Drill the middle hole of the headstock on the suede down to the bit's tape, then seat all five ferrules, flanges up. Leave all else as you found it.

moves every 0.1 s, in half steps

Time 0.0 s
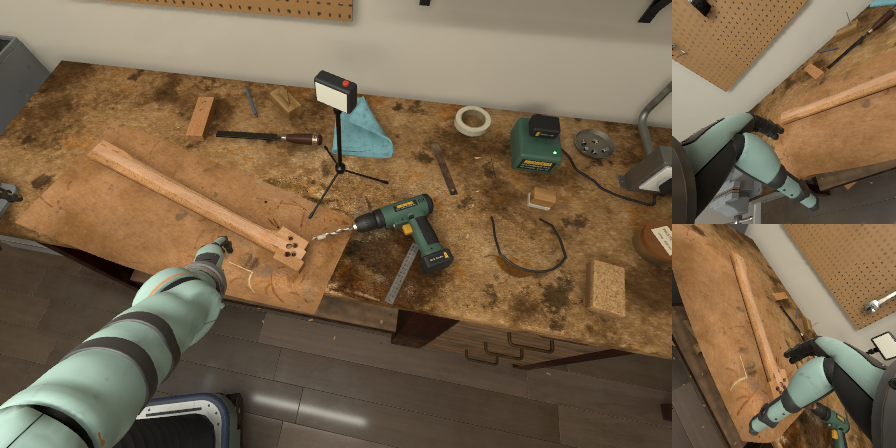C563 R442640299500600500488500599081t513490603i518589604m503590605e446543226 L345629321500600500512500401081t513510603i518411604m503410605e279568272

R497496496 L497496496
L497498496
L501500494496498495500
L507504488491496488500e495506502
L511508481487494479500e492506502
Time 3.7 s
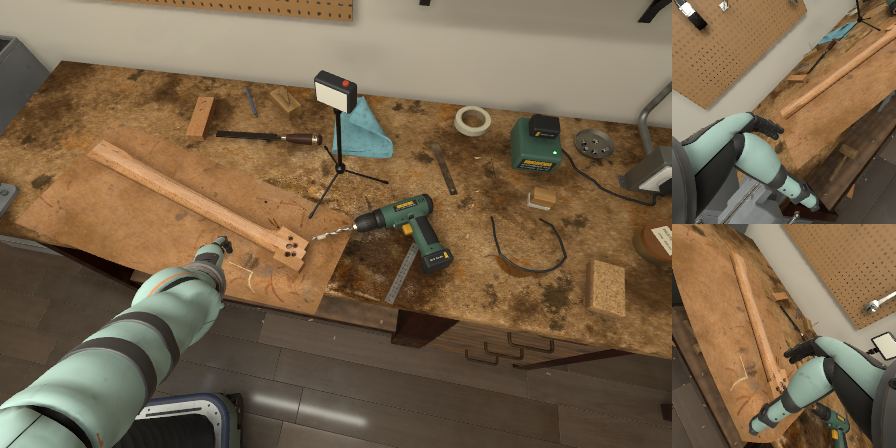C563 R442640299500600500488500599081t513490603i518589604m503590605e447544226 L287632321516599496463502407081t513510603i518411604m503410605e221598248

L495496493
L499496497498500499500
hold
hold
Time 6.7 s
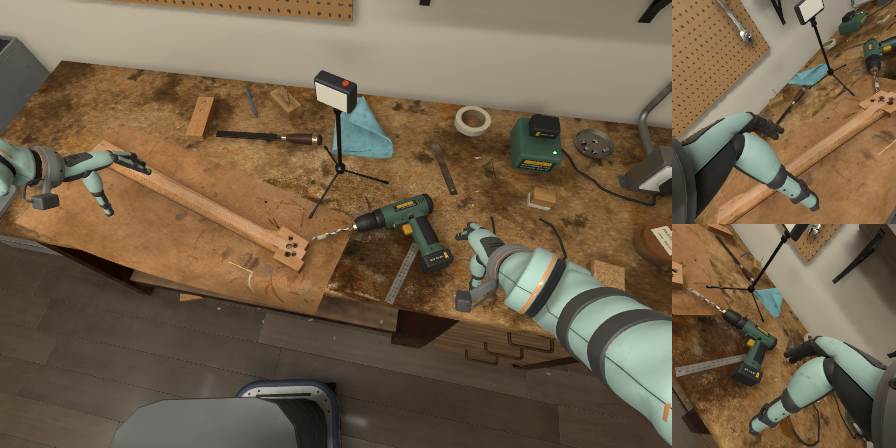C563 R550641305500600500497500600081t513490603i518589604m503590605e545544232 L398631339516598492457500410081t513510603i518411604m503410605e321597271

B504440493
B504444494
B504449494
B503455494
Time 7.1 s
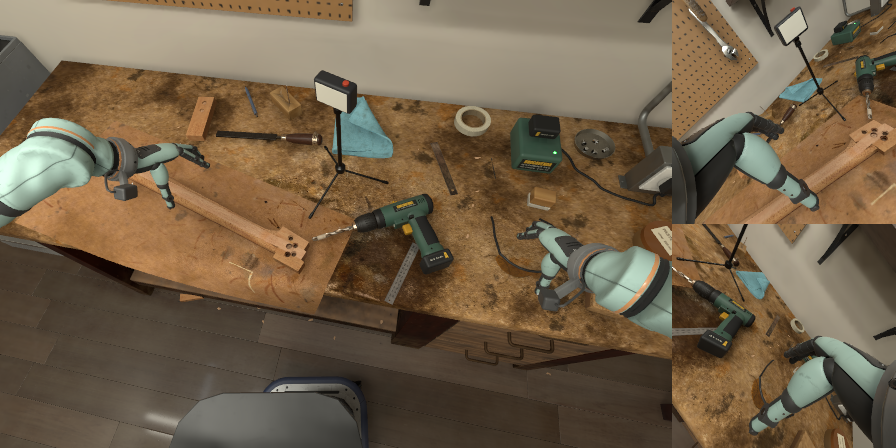C563 R576641306500600500499500600081t513490603i518589604m503590605e570543232 L425631342515598492455500411081t513510603i518411604m503410605e348597276

B502461495
B502468496
B502475497
B501482498
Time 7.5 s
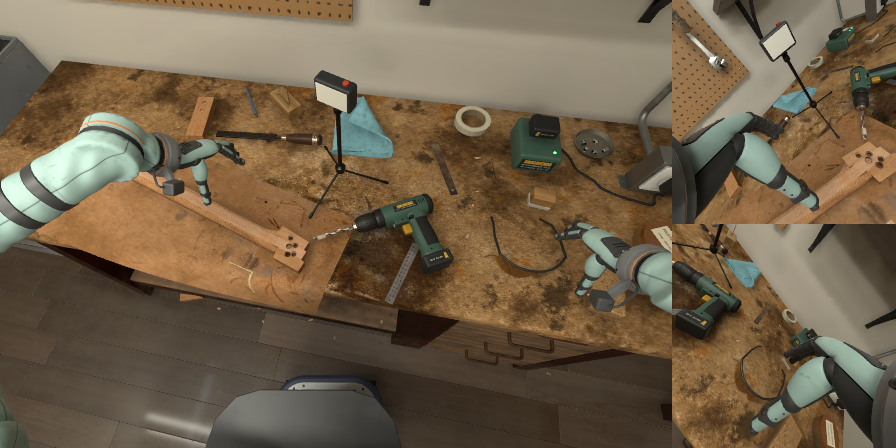C563 R591641305500600500500500600081t513490603i518589604m503590605e585543232 L439631343515598492454500411081t513510603i518411604m503410605e363597279

B500490499
hold
hold
hold
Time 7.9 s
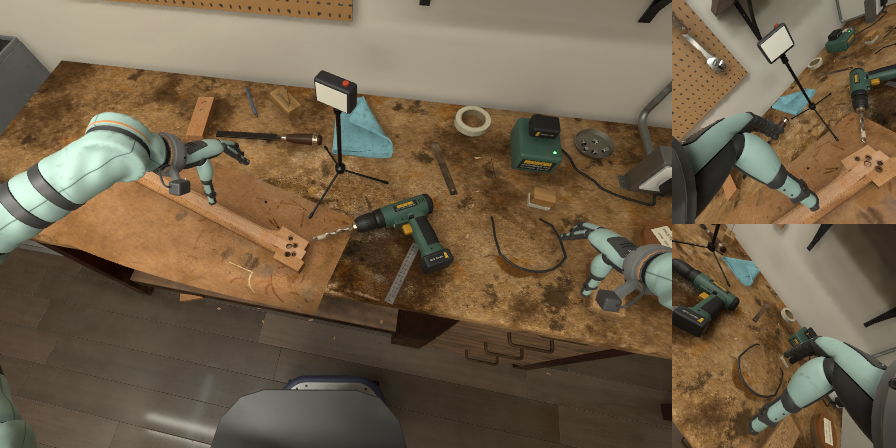C563 R591640305500600500500500600081t513490603i518589604m503590605e588543232 L440631343516598492454500411081t513510603i518411604m503410605e366597279

R500496500502500501500
R505496507505502503500
R507492520513504505500
R507486532522504506500
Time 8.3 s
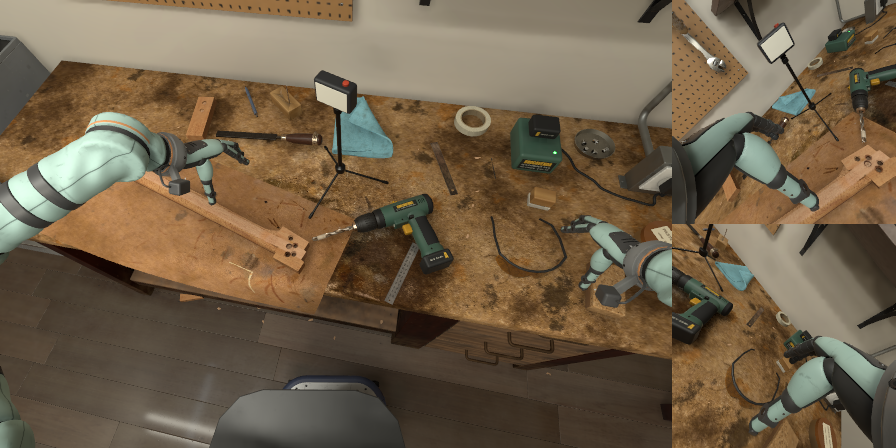C563 R592639309497600507502493600081t513490603i518589604m503590605e590545231 L441631343515598492454500411081t513510603i518411604m503410605e366597279

R506480542529508509500
R510476552534512512500e546550483
R515476559537516512500e553564484
R518480563539520513500e556578490
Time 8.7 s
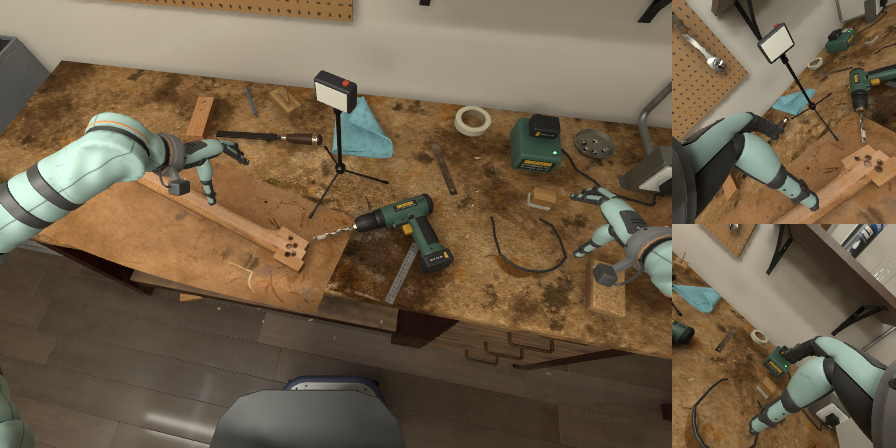C563 R595635322490594533514469594081t513490603i518589604m503590605e600556227 L440631343516598492454500411081t513510603i518411604m503410605e366597279

R520486566536524513500e556592499
R518496570532528516500e551606511
R507512570523530520500e544620524
R487528573512530520500e531628547
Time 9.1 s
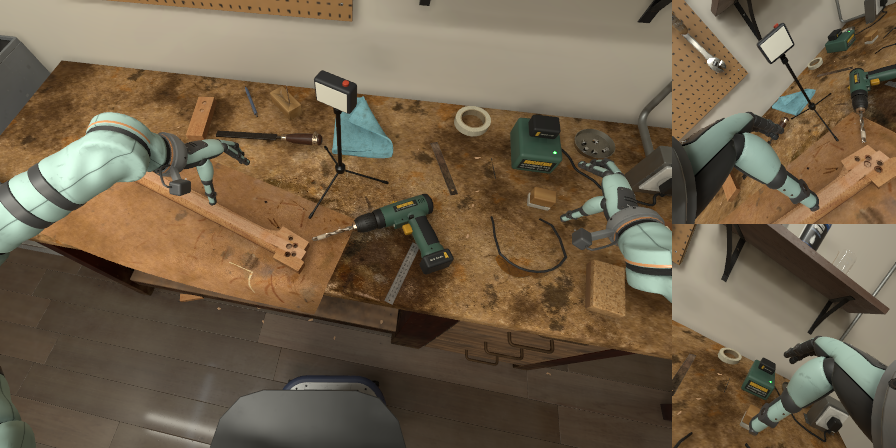C563 R598635337487585552535455582081t513490603i518589604m503590605e610578229 L441631343515598492454500411081t513510603i518411604m503410605e366597279

R461544574500526521500e516632566
R425556573487516520500e496630585
R401566566469504510500e476616601
R407566547451488489500e460598599
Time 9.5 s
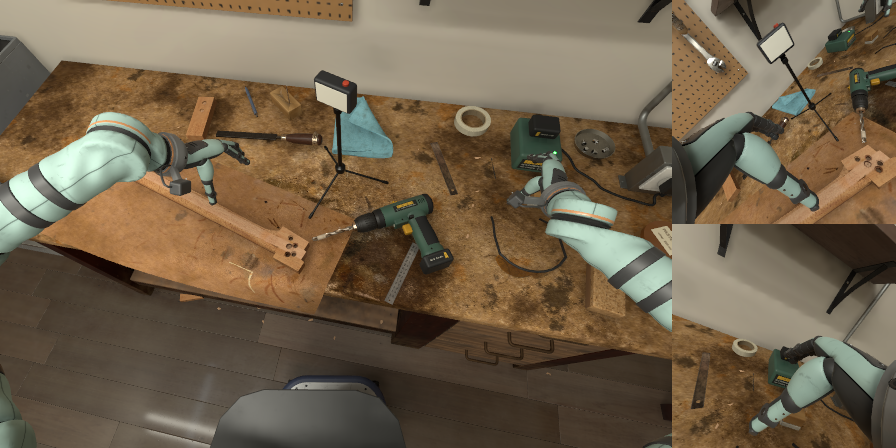C563 R581650354484591539548473583081t513490603i518589604m503590605e610605247 L441631343515598492454500411081t513510603i518411604m503410605e366597279

R437554518440468471500e458566584
R459542491437450465500e461542565
R464532475440434468500e462536555
R456520468444420478500e462528552
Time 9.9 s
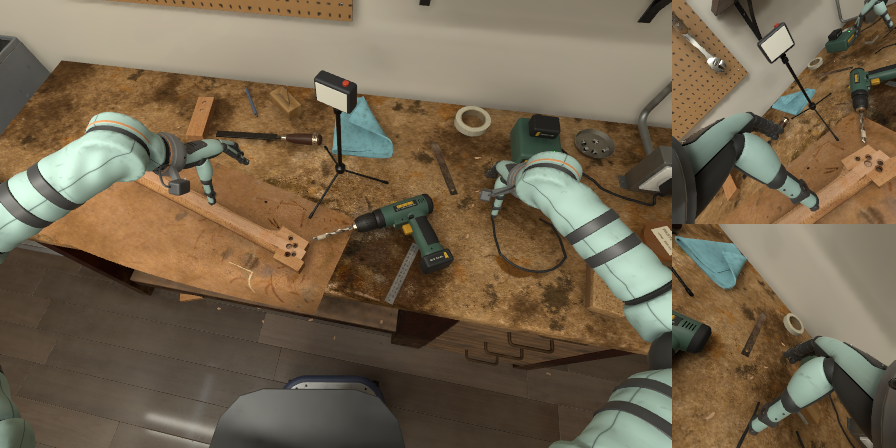C563 R573659351499600497513504599081t513490603i518589604m503590605e601616262 L440631343515598492454500411081t513510603i518411604m503410605e366597279

R447510468450408488500e457526552
R441500469460400498500e456522549
R439490473471396507500e458518545
R440484476481394513500e458514543
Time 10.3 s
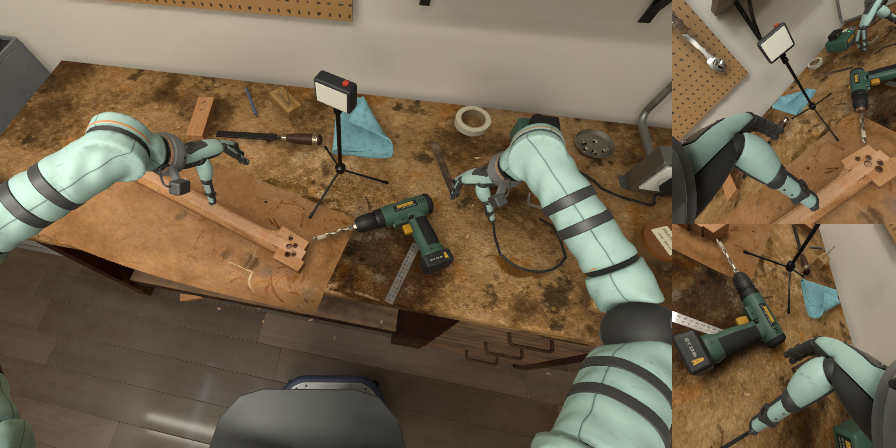C563 R559660344519594473437533570081t513490603i518589604m503590605e592621272 L440631343515598492454500411081t513510603i518411604m503410605e366597279

R443480479490396517500e457512540
R447476484499402522500e459508537
R452480487506412526500
R457480492509422528500
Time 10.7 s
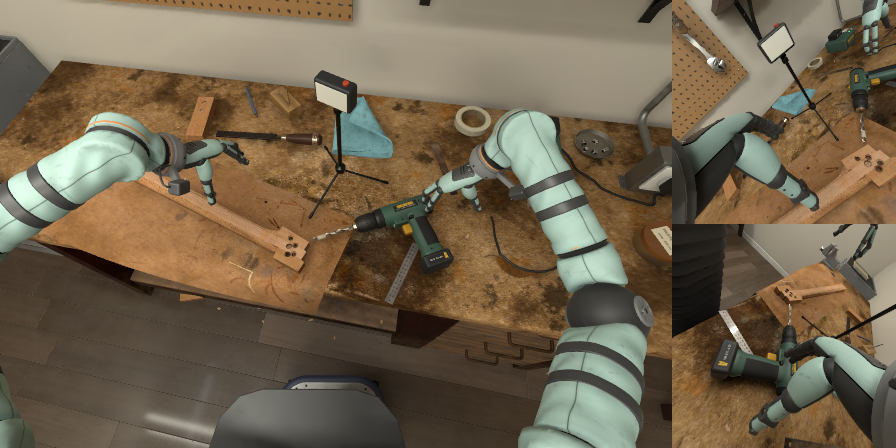C563 R548656341517598487402518509081t513490603i518589604m503590605e584623279 L440631343516598492454500411081t513510603i518411604m503410605e366597279

R463480496510434526500
R470482497511446522500
R476486498511460518500
R483490497509472512500
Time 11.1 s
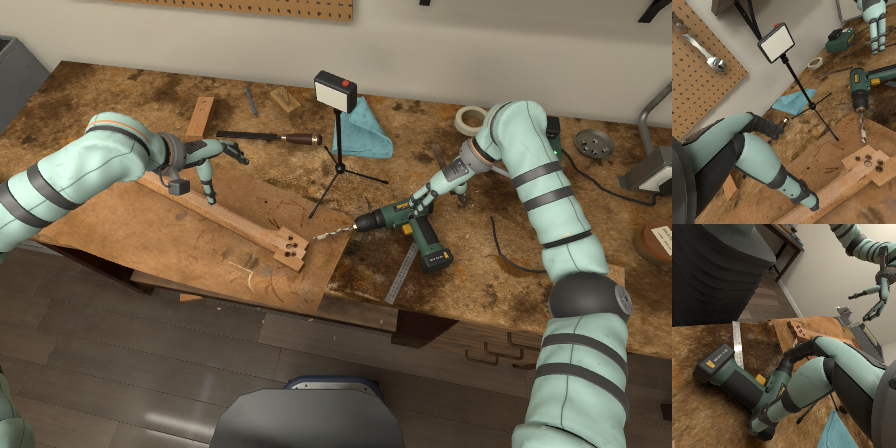C563 R541653341503600499404503472081t513490603i518589604m503590605e580623283 L440631343516598492454500411081t513510603i518411604m503410605e366597279

R490494497503486506500
R497496496501496503500
hold
hold
hold
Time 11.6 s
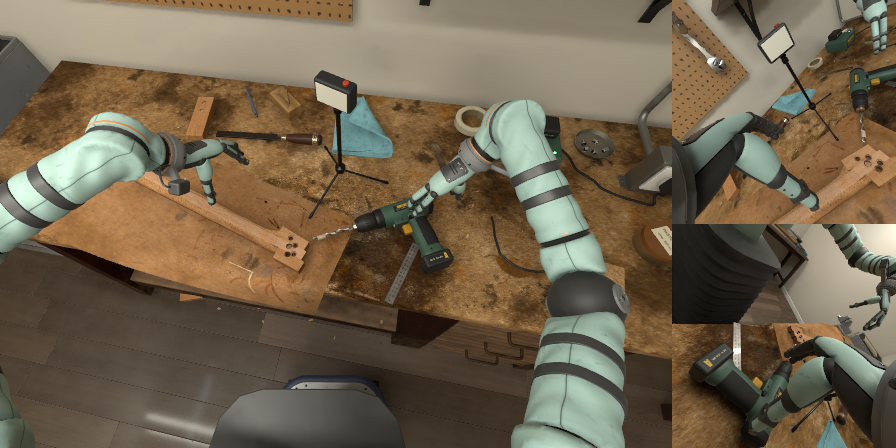C563 R541653341501600501405501468081t513490603i518589604m503590605e579624283 L440631343516598492454500411081t513510603i518411604m503410605e366597279

hold
R499496497
R500494496
hold
hold
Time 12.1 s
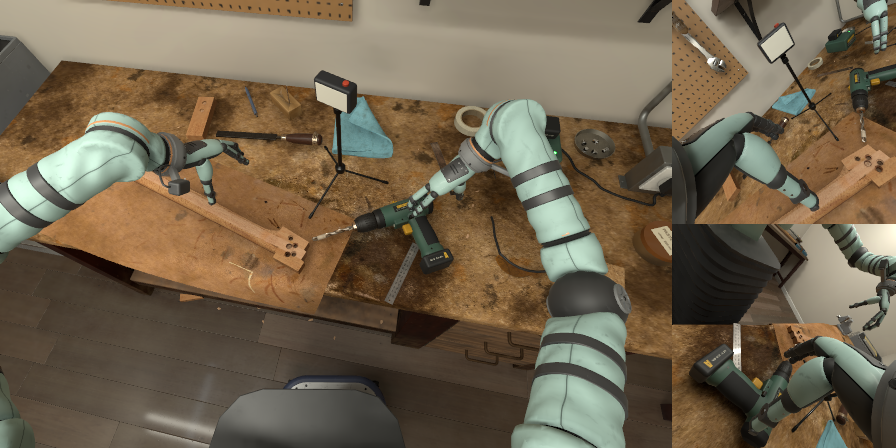C563 R541652341501600500405501468081t513490603i518589604m503590605e579623283 L440631343516598492454500411081t513510603i518411604m503410605e366597279

R499502497 L499502497m500501500
R497526496 L499526497t500495501i500505501m500505500
R496552495 L498552495
R494564494 L497564494t500495501i500506501m500505500
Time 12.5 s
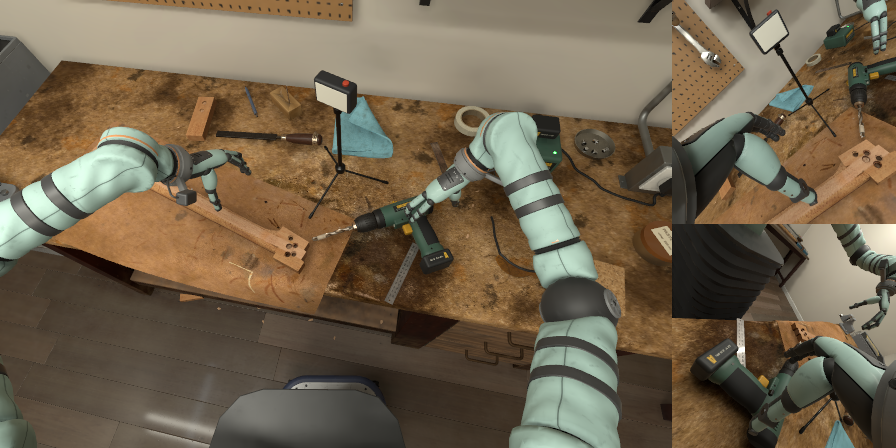C563 R540661341501600500405501468081t513490603i518589604m503590605e578627282 L440639343515598492454500411078t513506604i518416605m503415605e365601279

R494566494 L497564494t500494500i500505500m500505500
R494564494 L499564493t500498500i500501500m500501500
R494558494e475536495 L499564493t500484501i500509501m500505500
R496548495 L498564495t500499500i500501500m500502500
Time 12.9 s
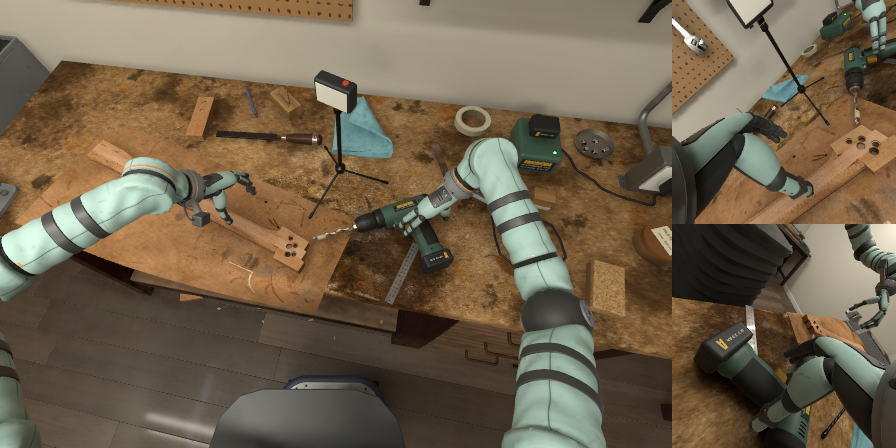C563 R539675340501600500405501468081t513490603i518589604m503590605e574635280 L440654342516598492454500411062t513496605i518423606m503420605e365609277

R497540496 L498564495t500486500i500508500m500505500
R499530497 L497564494500498500500t500506499i500497499m500501500
R499524497 L497560494t500506499m500499500
R499522497 L498536495m500499500
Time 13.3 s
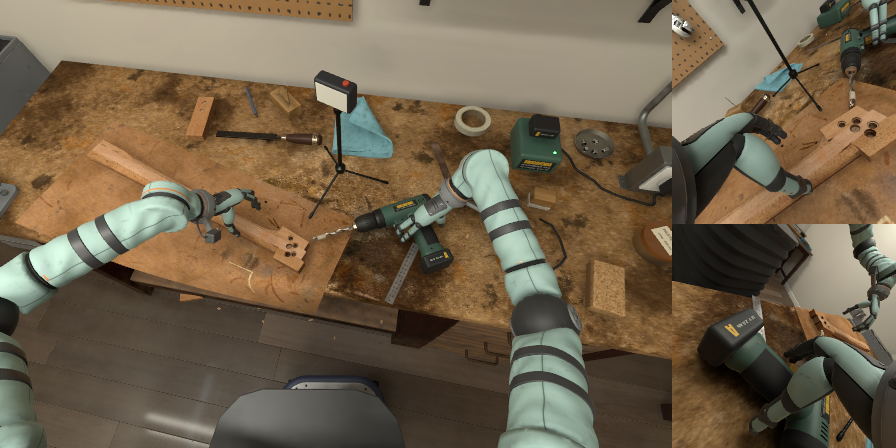C563 R539682340501600500405501468081t513490603i518589604m503590605e571639279 L439668341516598491455499411065t513499605i518421605m504421605e366617276

R501520498 Lm500499500
R501510498 L501498498
hold
R499498497
hold
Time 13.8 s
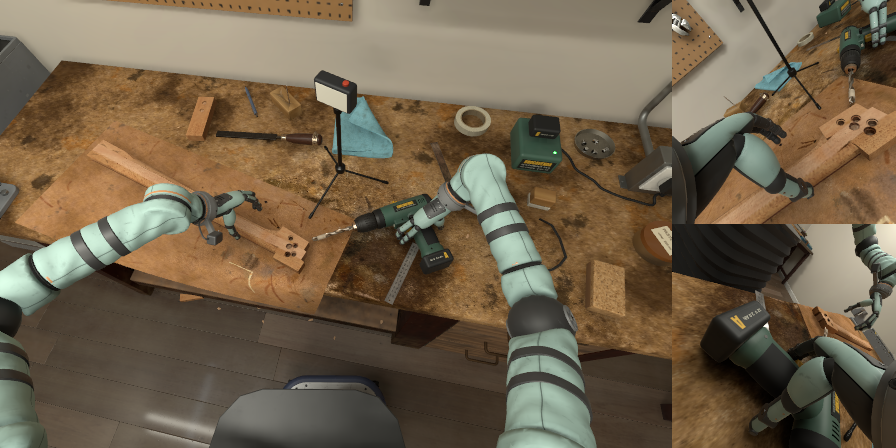C563 R539685340501600500405501468081t513490603i518589604m503590605e570640279 L439669341516598492455500411068t513501604i518421605m504420605e366618275

hold
hold
L502496497
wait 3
Rt502512501i500495501m500518495
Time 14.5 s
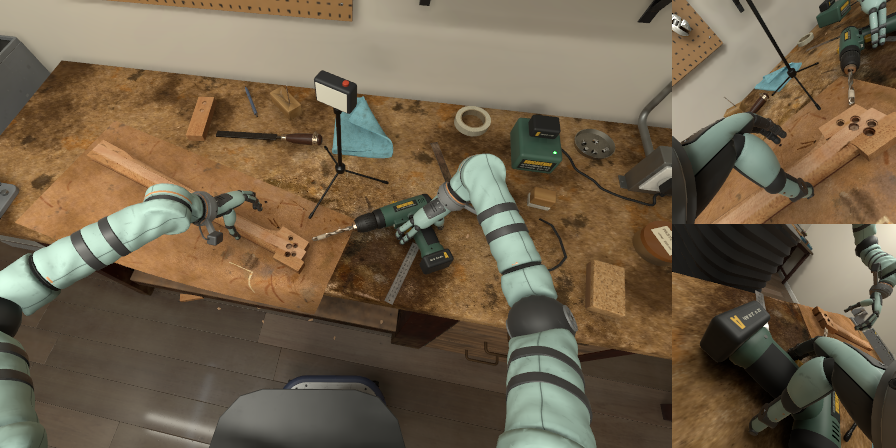C563 R539685340501600500405501468081t513490603i518589604m503590605e570640279 L440669341516598492455500411068t513501604i518421605m504420605e366618275

Rt504525501i500485503
Rt505535501i500468503
Rt505544494i501468499
Rt505542489i500469495
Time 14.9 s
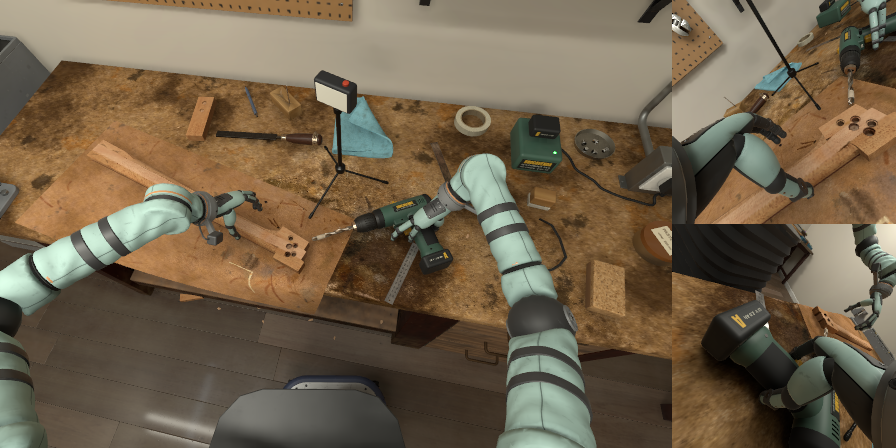C563 R539685340502600501405502468059t517515606i518566608m503607600e570640279 L440669341516598492455500411068t513501604i518421605m504420605e366618275

Rt505548480i499469492
Ri498470492
hold
Ri497469493 L501496498
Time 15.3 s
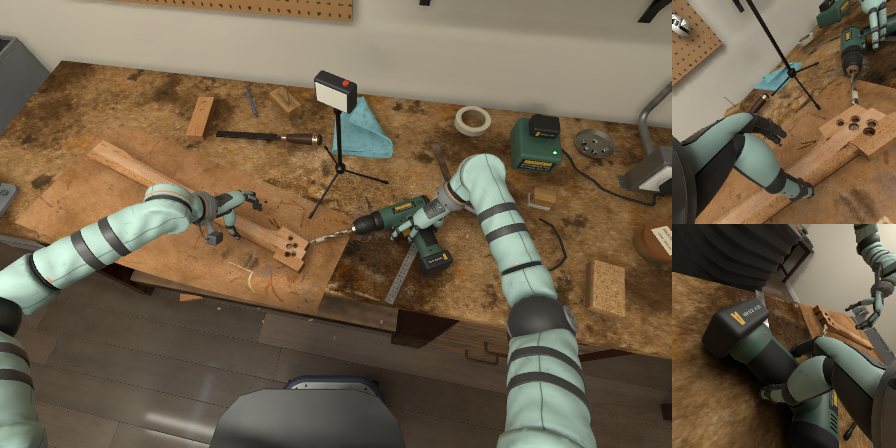C563 R539685340502600501405503469056t519520606i521569607m503607600e570640279 L440669341516598492455500411068t513501604i518421605m504420605e366618275

Ri497468493
hold
hold
L501514498500502500500
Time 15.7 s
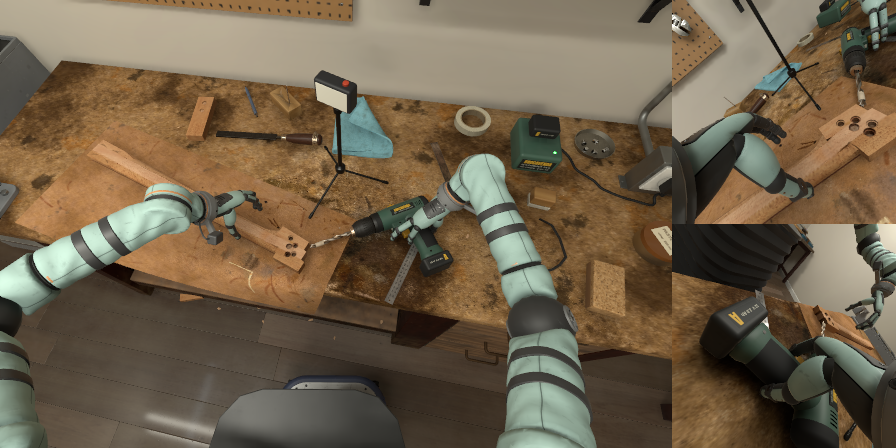C563 R539685340503600501405503469056t519520606i523570607m503607600e570640279 L440668341516598492455500411068t513501604i518421605m504420605e366618276

L502530501
R501488498 L502536501501502498500
R501476498 L500534500503504499500
R497442501502498501500 L500528500
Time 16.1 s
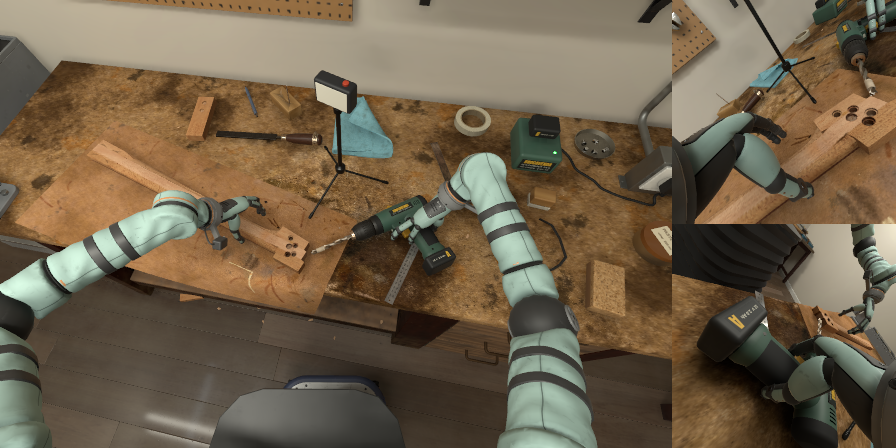C563 R539684340503600501405503469055t517521606i524570608m503607600e571640279 L440675342516598492453500412068t513501604i518421605m504420605e368622275

R494410503504496500500 L502522497500502500500
R486398513514492496500 L498518495
R478394522521488491500m499500501 L498516495
R469400526525486489500m498500501 L499514497
